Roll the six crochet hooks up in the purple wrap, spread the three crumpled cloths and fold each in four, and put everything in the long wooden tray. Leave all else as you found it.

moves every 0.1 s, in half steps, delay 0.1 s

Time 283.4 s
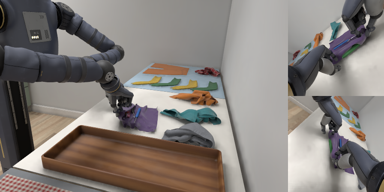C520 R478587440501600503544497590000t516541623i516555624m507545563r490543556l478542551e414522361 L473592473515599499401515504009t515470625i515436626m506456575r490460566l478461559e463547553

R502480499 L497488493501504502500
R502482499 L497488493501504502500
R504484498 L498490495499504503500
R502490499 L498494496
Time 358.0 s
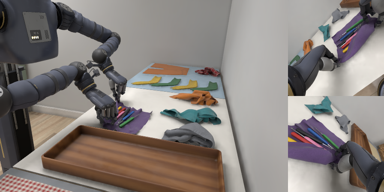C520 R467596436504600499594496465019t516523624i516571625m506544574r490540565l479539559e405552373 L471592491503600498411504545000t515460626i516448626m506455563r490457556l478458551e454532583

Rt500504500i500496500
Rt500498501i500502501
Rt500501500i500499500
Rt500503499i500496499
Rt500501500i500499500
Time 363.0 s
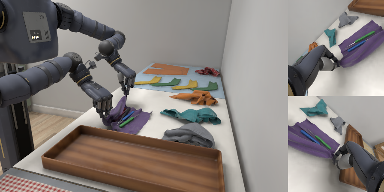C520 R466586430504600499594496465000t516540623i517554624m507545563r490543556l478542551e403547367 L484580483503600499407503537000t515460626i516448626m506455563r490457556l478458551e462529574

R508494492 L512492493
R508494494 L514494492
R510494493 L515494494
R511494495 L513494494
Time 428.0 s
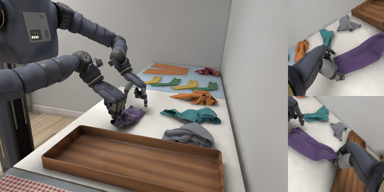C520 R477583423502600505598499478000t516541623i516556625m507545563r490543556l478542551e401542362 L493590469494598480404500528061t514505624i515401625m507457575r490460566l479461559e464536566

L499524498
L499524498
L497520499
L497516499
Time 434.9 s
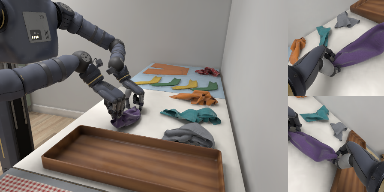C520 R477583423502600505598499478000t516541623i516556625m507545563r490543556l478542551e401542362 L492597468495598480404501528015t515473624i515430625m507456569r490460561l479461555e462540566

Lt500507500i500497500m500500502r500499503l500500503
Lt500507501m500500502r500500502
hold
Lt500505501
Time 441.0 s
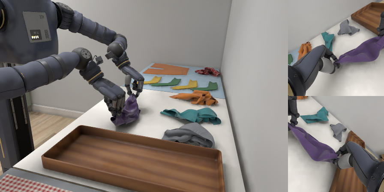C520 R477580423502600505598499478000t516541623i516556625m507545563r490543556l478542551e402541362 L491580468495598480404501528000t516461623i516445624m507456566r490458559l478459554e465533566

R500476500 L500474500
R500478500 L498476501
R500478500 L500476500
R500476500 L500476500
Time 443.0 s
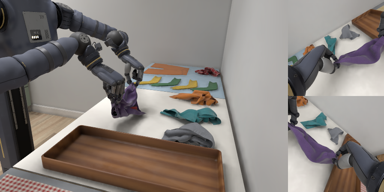C520 R475570424502600505598499478000t516541623i516556625m507545563r490543556l478542551e404538361 L489569469495598480404501528000t516461623i516445624m507456566r490458559l478459554e467529567

R486512504 L483508505e498498510
R486512504 L484510507
R486514504 L484510507
R486514504 L483510505
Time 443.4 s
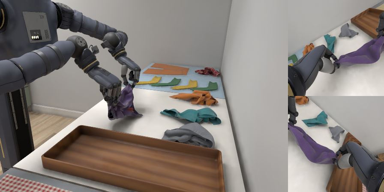C520 R472573425502600505598499478000t516541623i516556625m507545563r490543556l478542551e403540361 L486571470495598480404501528000t516461623i516445624m507456566r490458559l478459554e466529568

R484514503 L483510505
R484512503 L483512505
R486514504e491502495 L483512505
R486514504e494500496 L481512506
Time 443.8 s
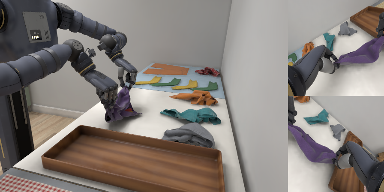C520 R469575425502600505598499478000t516541623i516556625m507545563r490543556l478542551e400541361 L482574471496598480404501528000t516461623i516445624m507456566r490458559l478459554e465531569

R486512504 L481512506
R485514505 L483514505
R486514504 L483514505
R492508501 L489508505
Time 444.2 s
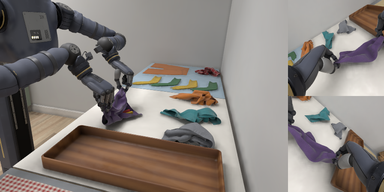C520 R466578426503600505598499478000t516541623i516556625m507545563r490543556l478542551e399542360 L478577472495598480404501528000t516461623i516445624m507456566r490458559l478459554e463533571

R496502502 L496502502
hold
hold
hold
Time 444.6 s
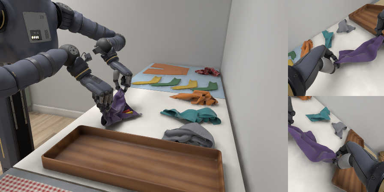C520 R466579426502600505598499478000t516541623i516556625m507545563r490543556l478542551e398542360 L478577473495598480404501528000t516461623i516445624m507456566r490458559l478459554e463533571

hold
R500506500 L490508502
R502514499 L478518505
R502518499 L475522507
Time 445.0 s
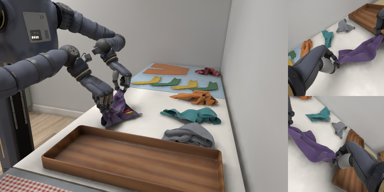C520 R466581426502600505598499478000t516541623i516556625m507545563r490543556l478542551e398543360 L475580473495598480404501528000t516461623i516445624m507456566r490458559l478459554e462534571

R502516499499500498500 L476520504
R500514500 L477520503
R500514500 L479522503
R502514499 L482522504
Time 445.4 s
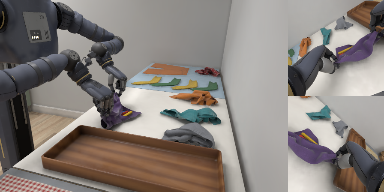C520 R466584426503600505598498478000t516541623i516556625m507545563r490543556l478542551e397544361 L471584474496598480404501528000t516461623i516445624m507456566r490458559l478459554e460538572

R502514499 L484520503
R500514500 L484520503e496506500
R500512500 L486522502
R500512500 L486520502
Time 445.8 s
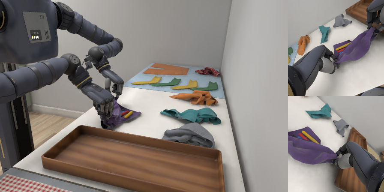C520 R467587426503600505598498478000t516541623i516556625m507545563r490543556l478542551e396545361 L467588475495598480404501528000t516461623i516445624m507456566r490458559l478459554e458540572

R500512500 L487520501
R500512500 L489522500
R500510500 L489520500
R500506500 L494512501t500502500i500499500m500500502r500500501l500500501
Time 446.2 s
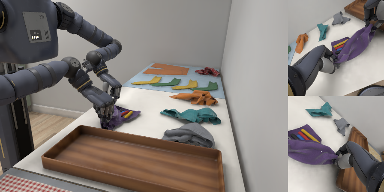C520 R467589426503600505598498478000t516541623i516556625m507545563r490543556l478542551e395546362 L465593475496598480404501528000t516461623i516445624m507456566r490458559l478459554e457542572

Lt499509501i499491501m500502504r500500502
Lt499514501i499487501m499500504r500503504l501502504
Lt500513501i499488501r500503504
Lm500500502r500502503
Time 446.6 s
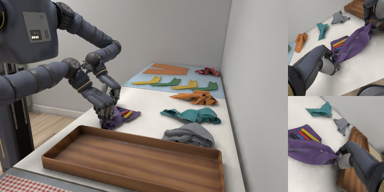C520 R467590426503600505598498478000t516541623i516556625m507545563r490543556l478542551e395546362 L465593475495598480404501528015t515474624i515432625m506456570r490461563l479461557e456542572

Lt500503500m500500502r500500502l500500502
Lm500500502
L500498500m500500502r500499501
L502488504m500500502r500499501l500500501
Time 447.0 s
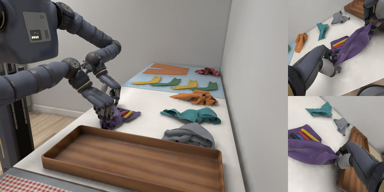C520 R467589426503600505598498478000t516541623i516556625m507545563r490543556l478542551e395546362 L465593475495598480404501528017t515475624i515431626m506456572r490461565l479461559e456542572

L504480509
L504478514
L504478514m500500501
L506476513
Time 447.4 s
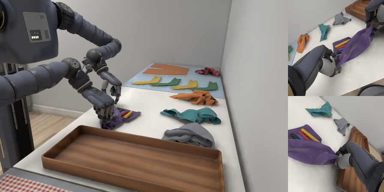C520 R467589426503600505598498478000t516541623i516556625m507545563r490543556l478542551e395546362 L465589477495598480404501528017t515476624i515431626m506456574r490460566l479461559e456540574

L508478514
L510480513504500498500
L515482513505500498500e509478505
L525480511505500498500
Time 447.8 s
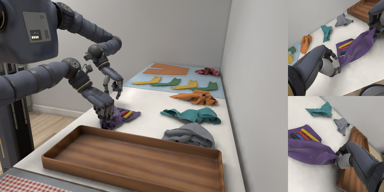C520 R467589426503600505598498478000t516541623i516556625m507545563r490543556l478542551e395546362 L468584480497598482404502528017t515476624i515431626m506456574r490460566l479461559e457536577

L530482509505500498500
L536482508507500497500
L543482508507500495500
L546484506505500496500
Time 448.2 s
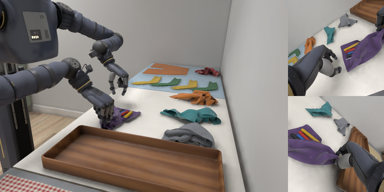C520 R467589426503600505598498478000t516541623i516556625m507545563r490543556l478542551e395546362 L477580482499599487404503528017t515476624i515431626m506456574r490460566l479461559e459531577

L544486507505500498500
L528490505
hold
hold
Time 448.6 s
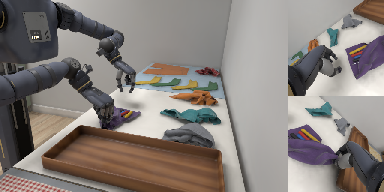C520 R467589426503600505598498478000t516541623i516556625m507545563r490543556l478542551e395546362 L482578483500599489404503528017t515476624i515431626m506456574r490460566l479461559e460529577

L500500500
L503502497t500501500i500501500
L518508477498502501500t500496500i500505499m500500499
L535512456495506504500t500498500i500503500m499500500
L540514447492508506500t500497500i500503500m499500500e520504467
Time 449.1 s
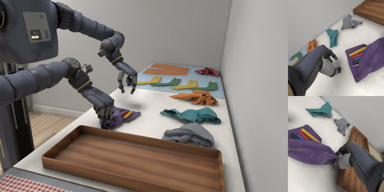C520 R467589426503600505598498478000t516541623i516556625m507545563r490543556l478542551e395546362 L486580478498599487405502530014t515474624i515434625m506457574r490460566l479461559e462531574

L537516451491506504500t501493498i501508498m500500498r500499498l500499498
L532516458491506504500t500499500i500502500m500500501r499500500l501500500
L528516464491508504500t500495499i500506499m501500499r500500499l500500499
L522518471492508506500t499503501i499497501m500500502r500500502l500500501
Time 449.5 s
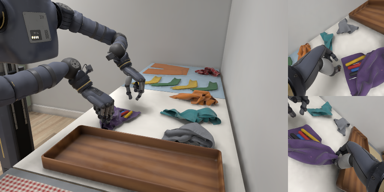C520 R467589426503600505598498478000t516541623i516556625m507545563r490543556l478542551e395546362 L494584468493598480407501536007t515470623i516438625m506457573r490460565l479461559e465532567

L520520476493506505500t500496500i500505499m500500499r500499500l500500499
L513522479t500501501i500498501m500500501r500500501l500500501
L508522483t500497499i500504499
L505524487497500499500t499502501i499497501
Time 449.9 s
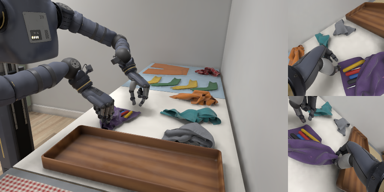C520 R467589426503600505598498478000t516541623i516556625m507545563r490543556l478542551e395546362 L496588463491597478408500538006t515469624i516439625m506457574r490460566l479461559e466535564

L506526489
L503524492500500500500t500502501
L502522495
L501520497
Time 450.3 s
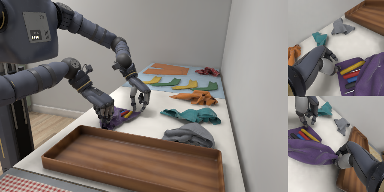C520 R467589426503600505598498478000t516541623i516556625m507545563r490543556l478542551e395546362 L497593462491597478408500538009t515470625i515437626m506457574r490460566l478461559e465537562

L500516500
L501514502e500500500
L500512500t500498500i500502500
L500504500i500501500
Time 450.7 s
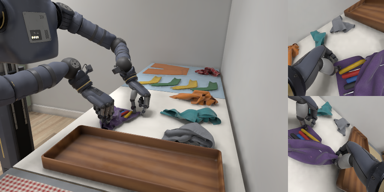C520 R467589426503600505598498478000t516541623i516556625m507545563r490543556l478542551e395546362 L498596462491597478408500538009t515470625i515437626m506457574r490460566l478461559e465538561

L496502502
hold
hold
Lt499499500i500502500
Lt500495498i501506498m500500499r500500499l500500499
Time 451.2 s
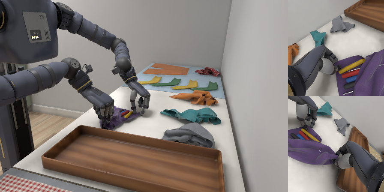C520 R467589426503600505598498478000t516541623i516556625m507545563r490543556l478542551e395546362 L497596462491597478408500538006t515468624i515438626m506457574r490460566l478461559e465538561

L498502501t501490497i502511497m500500497r500500497l501500497
Lt501489497i502511497
Lt501490497i502509497m500500497r500500497
Lt500490497i501509497m500500497r500500497l501500498
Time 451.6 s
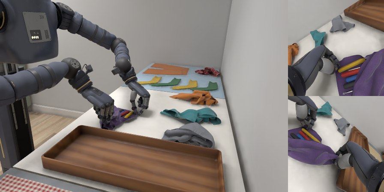C520 R467589426503600505598498478000t516541623i516556625m507545563r490543556l478542551e395546362 L497597462491597478408500538000t516461623i517447624m506457571r490460563l479461557e465538561

L498498501t501489496i502510496m500500497l501500498
L496498502m500500497r500500497l500500498
L496500502t501488496i502511496m500500497r500500497l500500498
Lm500500497l500500498
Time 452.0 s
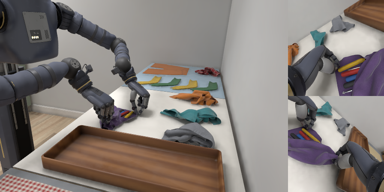C520 R467589426503600505598498478000t516541623i516556625m507545563r490543556l478542551e395546362 L496597462491597478408500538000t517460623i518447624m507457568r490460560l479461555e465538562

L500498500i501511495m500500497r500499497l500499498
L498492501t500488496i501512495m500500497
L496486502t501487495m500499498l500499499
L495482502i502512495m500499498r499499499l500499499
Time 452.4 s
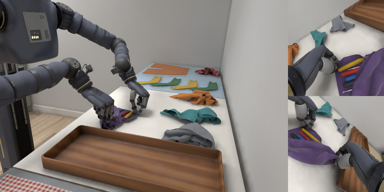C520 R467589426503600505598498478000t516541623i516556625m507545563r490543556l478542551e395546362 L496596462491597478408500538000t516460623i517447624m507456564r491459557l479460552e465538562

L494480501
L494480501m500499499r499499499l500499499
L495484502r500498499
L496490502
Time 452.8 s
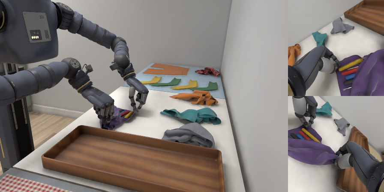C520 R467589426503600505598498478000t516541623i516556625m507545563r490543556l478542551e395546362 L495591463491597478408500538000t516460623i517447624m507455563r490458556l478459551e465537563

hold
hold
hold
L495494502
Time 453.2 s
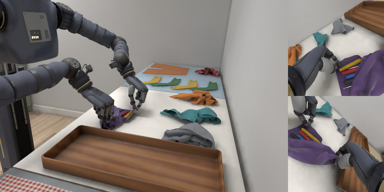C520 R467589426503600505598498478000t516541623i516556625m507545563r490543556l478542551e395546362 L494591463491597478408500538000t516460623i517447624m507455563r490457556l478458551e465536563

L489490505
L489488505
L489490505
L487492506
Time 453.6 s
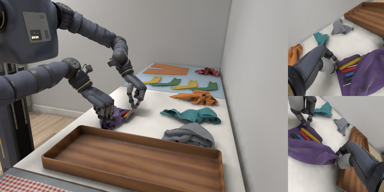C520 R467589426503600505598498478000t516541623i516556625m507545563r490543556l478542551e395546362 L492588464491597478408500538000t516460623i517447624m507455563r490457556l478458551e465536565

L486496504
L486500504500498500500
L485500505500494500500
L485502506500494500500
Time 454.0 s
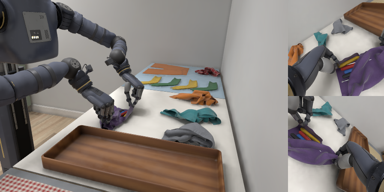C520 R467589426503600505598498478000t516541623i516556625m507545563r490543556l478542551e395546362 L489588465491597478407500536000t516460623i517447624m507455563r490457556l478458551e464537566

L485502506500494500500
L485504505500494500500e498500501
L486504504500494500500
L487504506
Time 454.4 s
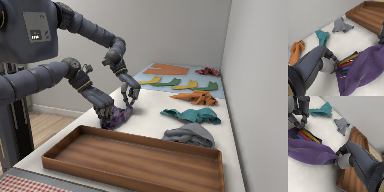C520 R467589426503600505598498478000t516541623i516556625m507545563r490543556l478542551e395546362 L486589466493597477405500532000t516460623i517447624m507455563r490457556l478458551e463537566

L487506506
L489508505
L488508503
L490508502
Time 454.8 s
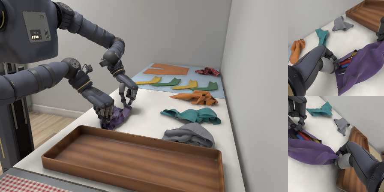C520 R467589426503600505598498478000t516541623i516556625m507545563r490543556l478542551e395546362 L483590467493597477405500532000t516460623i517447624m507455563r490457556l478458551e462538567

L491510504
L487508506t500492497i501508497m500500502r500501502l500501501
L485504505t500502500i500498500m500502506r500501504l501502505
L485502505t499509501i499491501m500503508r500503507
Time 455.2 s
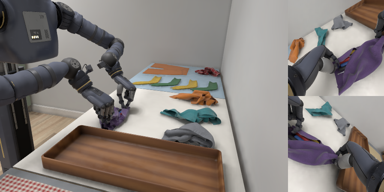C520 R467589426503600505598498478000t516541623i516556625m507545563r490543556l478542551e395546362 L481592468493597477405500532000t516461623i516446624m507456566r490458559l478460554e461539568

L485500505m500501508r500502508l500501504
L489496505t499509501i498490501
L495492509t500505501i499495501m499499503l500500502
L497488512m499500502
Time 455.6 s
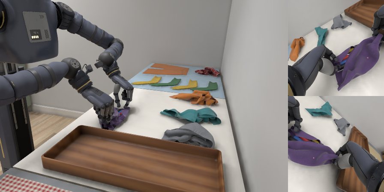C520 R467589426503600505598498478000t516541623i516556625m507545563r490543556l478542551e395546362 L479591469493597477405500532010t515470624i515436625m506456573r490460565l478461557e460539569

L496486515t500502500i500498500r500500501
L496486517i500499500m500500501l500500502
L495484519t500502500i500498500
L493482525
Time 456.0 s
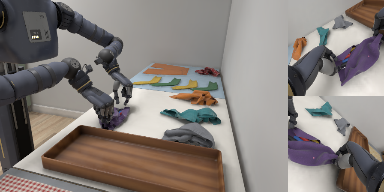C520 R467589426503600505598498478000t516541623i516556625m507545563r490543556l478542551e395546362 L478588473493597477405500532011t515472624i515435626m506456574r490460566l478461559e459537573

L493482529t500503500i500497500l501500501
L493482534
L492480536t500503500i499497500
L494478540e486468539
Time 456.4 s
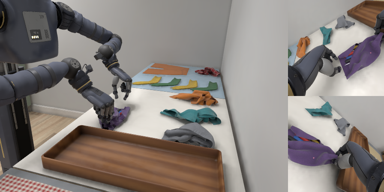C520 R467589426503600505598498478000t516541623i516556625m507545563r490543556l478542551e395546362 L476583481493597477405500532016t515475624i515432626m506456574r490460566l479461560e456533580

L494478540i500499500
L496486526
L497494508
hold
